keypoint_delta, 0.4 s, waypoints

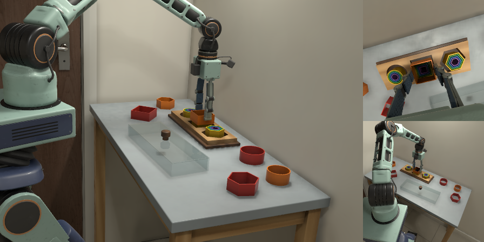R 100 451 1480, 0 100 1, 38 0 -93, 62. Base. Camera 522, 2 31 95, 100 -6 0

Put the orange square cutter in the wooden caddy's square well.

R500519499502499497499500506 B500500500
